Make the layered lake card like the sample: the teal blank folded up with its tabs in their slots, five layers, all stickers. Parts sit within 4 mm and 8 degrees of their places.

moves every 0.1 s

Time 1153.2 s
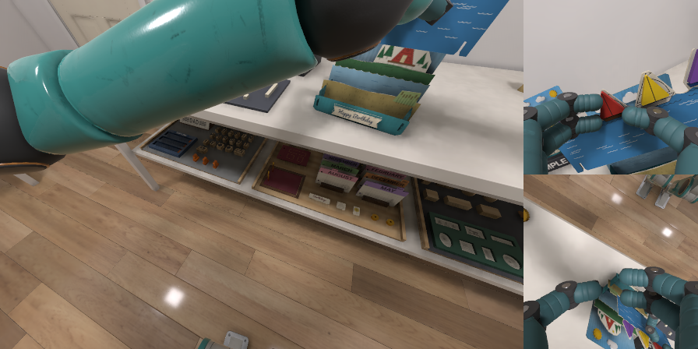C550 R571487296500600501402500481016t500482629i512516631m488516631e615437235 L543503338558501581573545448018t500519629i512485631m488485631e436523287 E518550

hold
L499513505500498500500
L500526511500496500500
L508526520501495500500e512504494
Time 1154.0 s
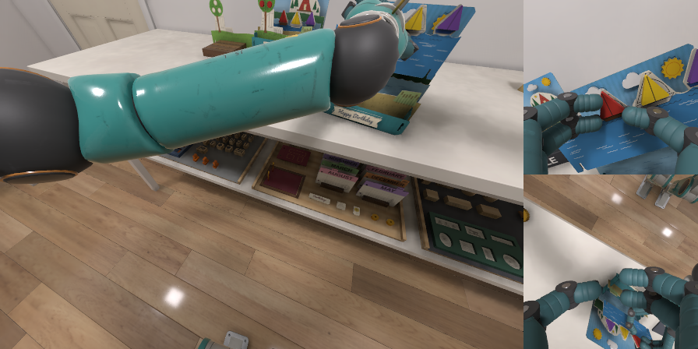C550 R571487296500600501402500481016t500482629i512516631m488516631e615437235 L549516351552499586577545454018t500519629i512485631m488485631e445524285 E518550

L502502503
hold
hold
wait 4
L500504499500501500500t500497499m500501500
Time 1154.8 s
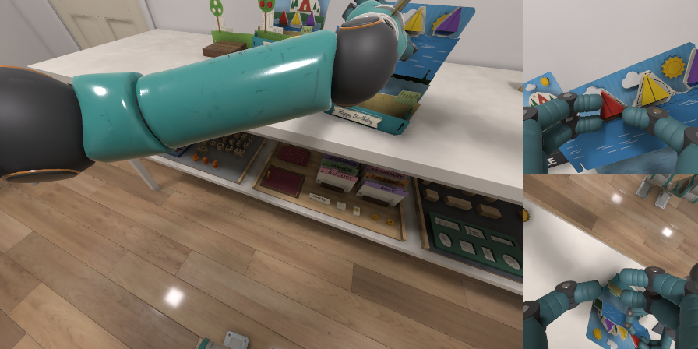C550 R571487296500600501402500481016t500482629i512516631m488516631e615437235 L550516351552499585577545454018t500519629i512485631m488485631e445523285 E518550

L500508498499502500500i500503498
L500510498499502500500t500498499i500502499
L500509499500502500500
L501510499500502500500
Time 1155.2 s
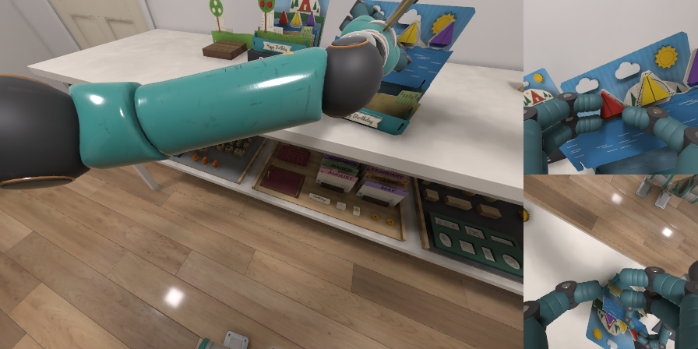C550 R571487296500600501402500481016t500482629i512516631m488516631e615437235 L550521350555500584575544451018t500519630i512485631m488485631e444525284 E518550

L501509498500502500500
L500506498t500499499
hold
Li500501499
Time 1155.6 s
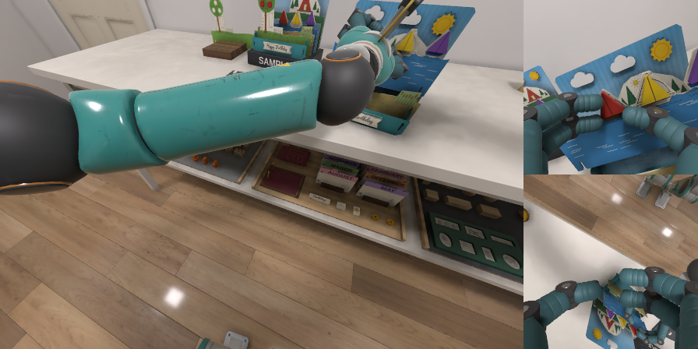C550 R571487296500600501402500481016t500482629i512516631m488516631e615437235 L550523350556500583574544450018t500520629i512485630m488485631e443525283 E518550

hold
hold
L501503501i500501500
L501506501499500500500
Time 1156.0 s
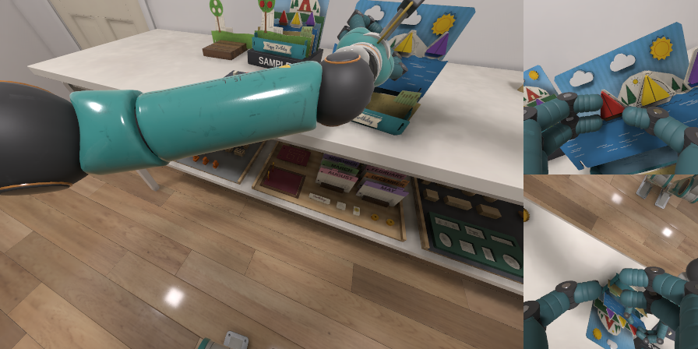C550 R571487296500600501402500481016t500482629i512516631m488516631e615437235 L550524350556500583574544450018t500520629i512485630m488485631e444525283 E518550

L501509500t500499500e501500500
L501512500e501500499
L500515500
L500516499
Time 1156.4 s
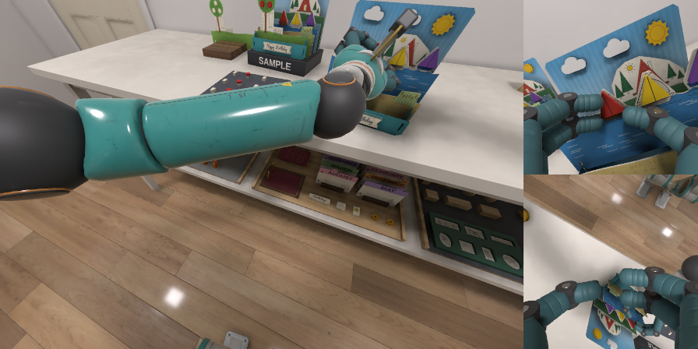C550 R571487296500600501402500481016t500482629i512516631m488516631e615437235 L550530350556501583574544449018t500520630i512485631m488485631e444526282 E518550

L500515500
L500513500
L500510500
L500506500
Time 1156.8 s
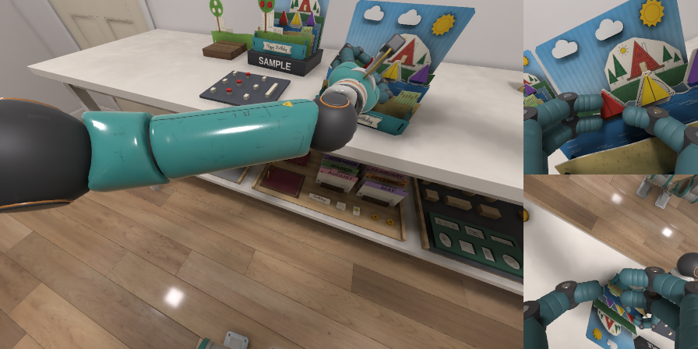C550 R571487296500600501402500481016t500482629i512516631m488516631e615437235 L550534350556501583574544450018t500520630i512485631m488485631e445527280 E518550

hold
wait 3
Lt500500499i500501500m500501500
Lt500502500i500498500m500498500
Lt500503500i500497500m500497500
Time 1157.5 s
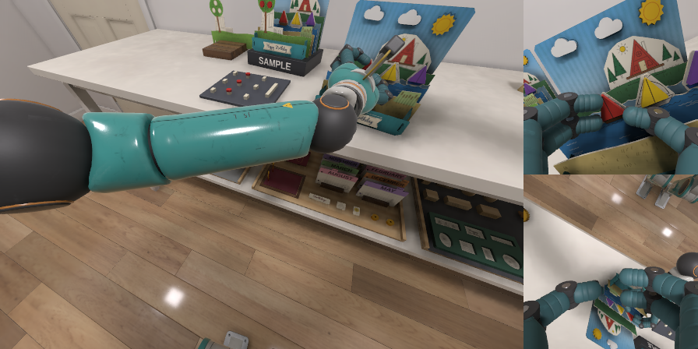C550 R571487296500600501402500481016t500482629i512516631m488516631e615437235 L550535350556501583574544449019t500521629i512484631m488484631e445527280 E518550

Lt500505500i500495500m500495500
Li500496500m500496500
Lm500497500
Lt500499500i500498500m500497500
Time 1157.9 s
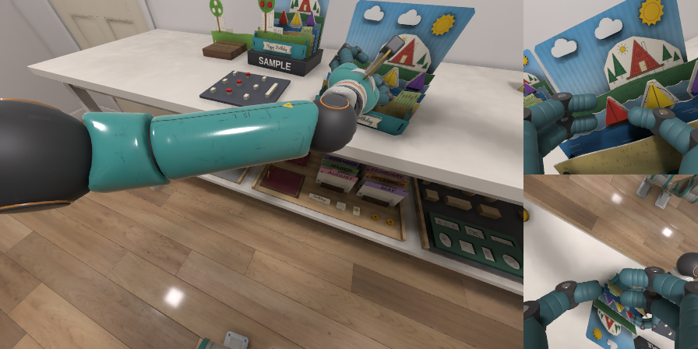C550 R571487296500600501402500481016t500482629i512516631m488516631e615437235 L550535350556501583574544449028t500525629i512480631m488480631e445527280 E518550

Lm500498499
hold
L498499498t500499500
L495498493
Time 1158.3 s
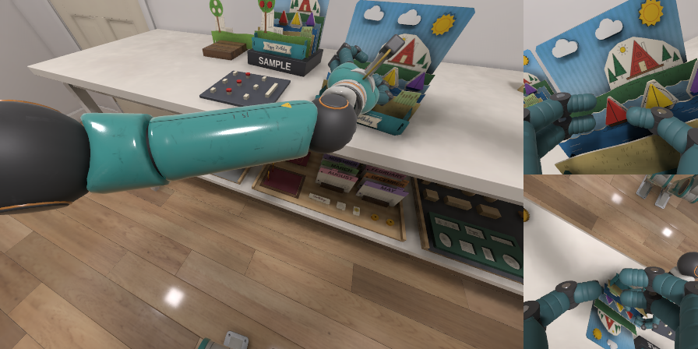C550 R571487296500600501402500481016t500482629i512516631m488516631e615437235 L550534349556501583574544449028t500523629i512479631m488478631e445528280 E518550

L490493486e487504497
L486485479e481505497
L487484480e483505497
L493492490
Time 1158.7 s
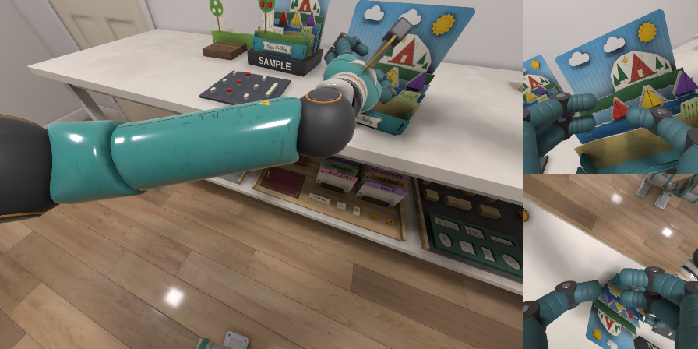C550 R571487296500600501402500481016t500482629i512516631m488516631e615437235 L545529342556501583574544449027t500523629i512479631m488478630e438529279 E518550

L499498498
hold
hold
L492495499502500511500
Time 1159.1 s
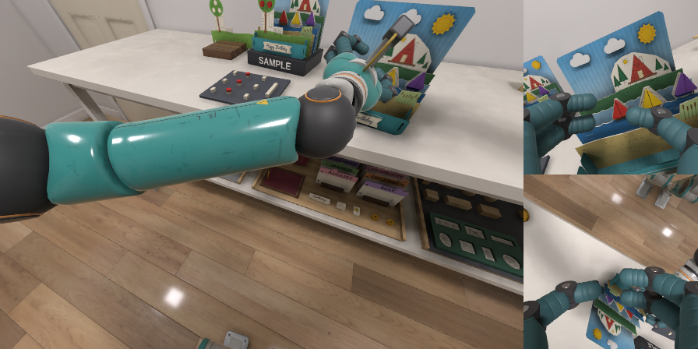C550 R571487296500600501402500481016t500482629i512516631m488516631e615437235 L544529342556502583573545450027t500523629i512479631m488478630e437530278 E518550

L484490498504501523500
L480486497505503530500e477476530
L478486496505505533500e477469535
L477486495506506534500e478465535
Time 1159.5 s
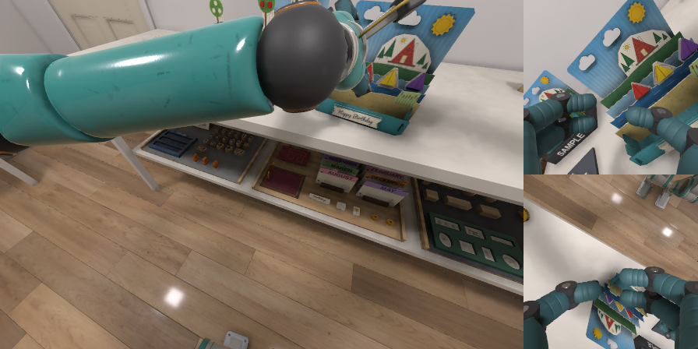C550 R571487296500600501402500481016t500482629i512516631m488516631e615437235 L535524340555521581543577452027t500523629i512479631m488478630e428521290 E518550

L477487494505508533500e481462533
L478485495505509533500e483458531
L478486495505511532500e486456528
L478486495504512532500e485454525
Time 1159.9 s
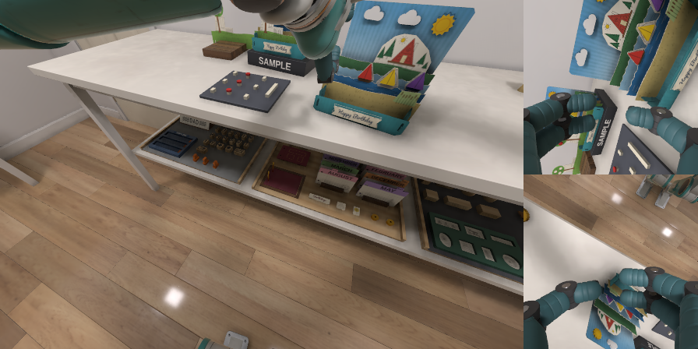C550 R571487296500600501402500481016t500482629i512516631m488516631e615437235 L525518338551540576494590456027t500523629i512479631m488478630e420503303 E518550

L477487495504514532500e486452522
L478485496504515531500e486450518
L477487496503516530500e486451514
L478486497502518528500e485451510
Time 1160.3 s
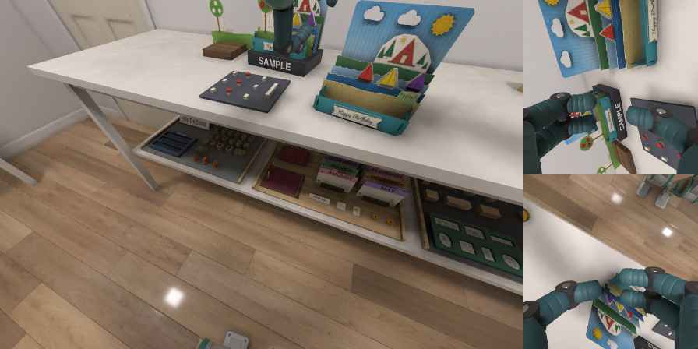C550 R571487296500600501402500481016t500482629i512516631m488516631e615437235 L514512336545559567446578469027t500523629i512479631m488478630e414482311 E518550

L477488497501519528500
L478486497501521528500
L478486497501522527500
L477487497500523525500
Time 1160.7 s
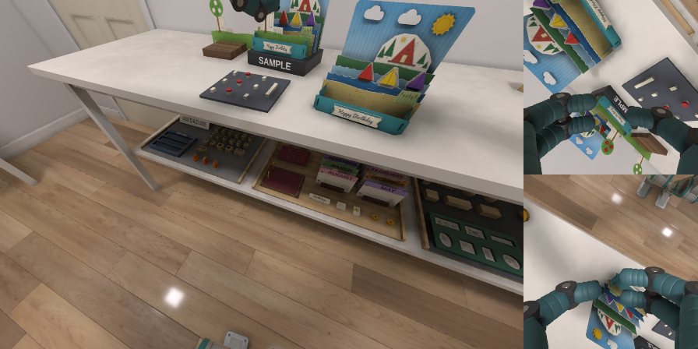C550 R571487296500600501402500481016t500482629i512516631m488516631e615437235 L504506335537574555413549493027t500523629i512479631m488478630e408463312 E518550

L477487497499524525500
L477487497498525524500
L478487497498527522500
L478488497497528521500
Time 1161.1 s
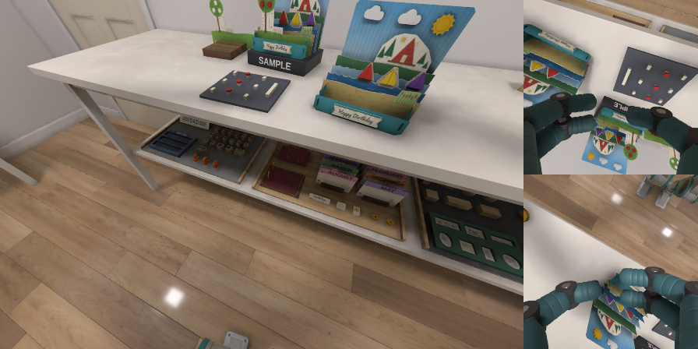C550 R571487296500600501402500481016t500482629i512516631m488516631e615437235 L494501333528587540406517529027t500523629i512479631m488478630e402450310 E518550

L477487497497528520500
L477487498496528519500
L478487498495530518500
L478487498494530516500
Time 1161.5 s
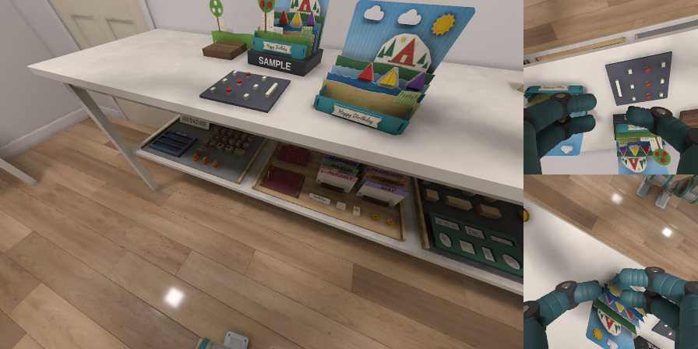C550 R571487296500600501402500481016t500482629i512516631m488516631e615437235 L483495332517596524425497566027t500523629i512479631m488478630e399443307 E518550

L477488497493530515500
L477488498492531513500
L478488498491531512500e498492497
L479488498492529510500
